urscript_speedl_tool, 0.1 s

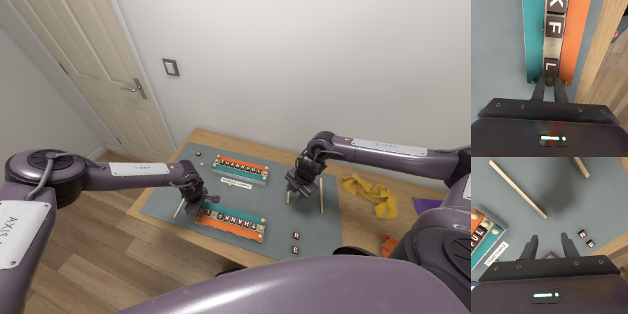R 247 630 321, 0 100 0, 55 0 -83, 47. L -157 716 287, 0 100 0, -29 0 -96, 18. Base. Head -14 50. Camera 1577, 0 77 64, 100 0 0

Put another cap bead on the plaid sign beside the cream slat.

speedl(in_tool([0.000, 0.000, 0.000, 0.00, 0.00, 0.00]), a=5) # right
rq_move(147) # right
speedl(in_tool([-0.002, -0.002, 0.005, 0.00, 0.00, 0.00]), a=5) # left
rq_move(179) # left
set_base([0.000, 0.000, 0.00])
set_head([0.00, 0.00])
